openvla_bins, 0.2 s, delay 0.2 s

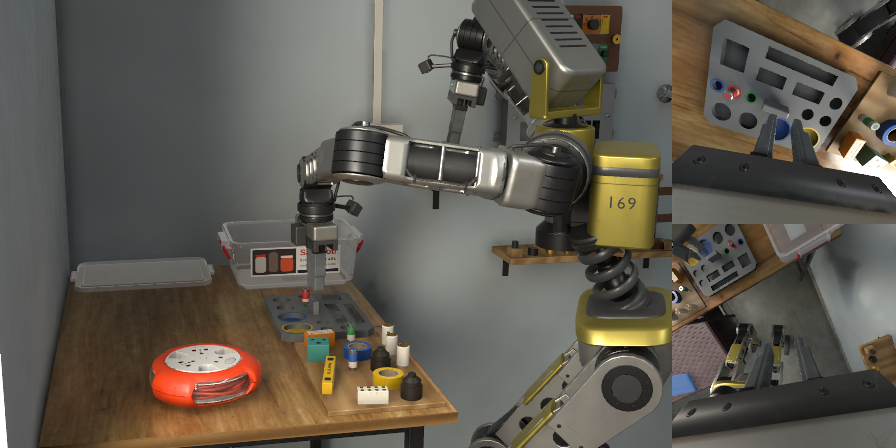R 238 -173 1952, -18 96 22, 2 -22 98, 30. L -38 109 1808, -1 97 24, 35 22 -91, 21. Base. Camera 594, 1 -97 -23

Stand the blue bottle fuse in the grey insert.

128 128 128 128 128 128 69 139 138 88 128 125 127 49 128 128 128
